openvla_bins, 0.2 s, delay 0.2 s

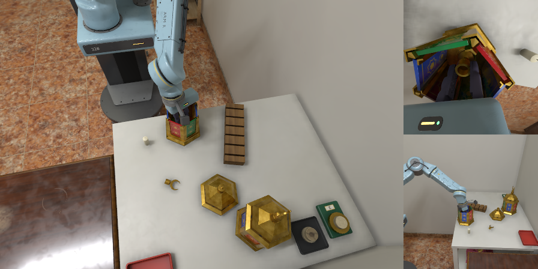R -77 -51 742, 8 62 78, -80 51 -32, 25. Camera 707, 5 -48 -88

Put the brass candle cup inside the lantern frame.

128 127 127 128 128 128 0
